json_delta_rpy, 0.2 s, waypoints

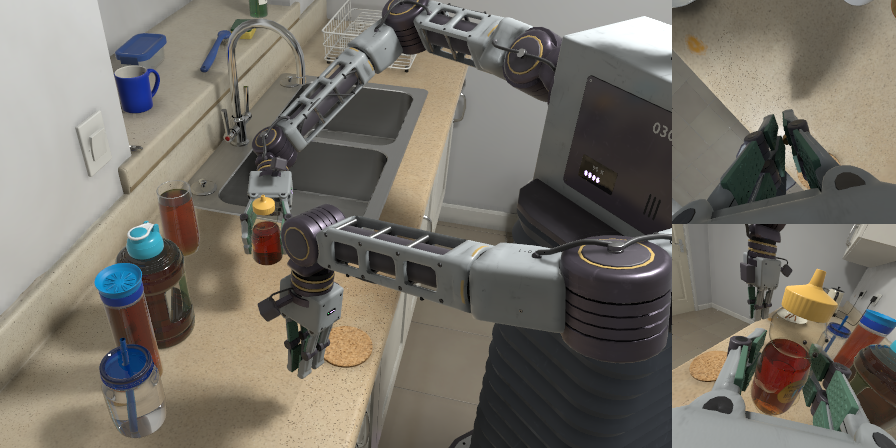R 538 -380 172, 48 84 -26, 87 -50 -1, 56. L 583 -133 118, 12 5 -99, 35 -94 -1, 10. Camera 875 490 893, -39 -70 -60, -87 49 0

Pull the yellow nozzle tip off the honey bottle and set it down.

{"right": {"position": {"x": 6.7, "y": -47.7, "z": 27.3}, "rotation": {"roll": 0.3, "pitch": 0.0, "yaw": -7.5}, "grip": 0.48}, "left": {"position": {"x": 0.0, "y": 0.1, "z": -44.5}, "rotation": {"roll": -0.2, "pitch": -0.4, "yaw": -0.1}, "grip": 0.06}}
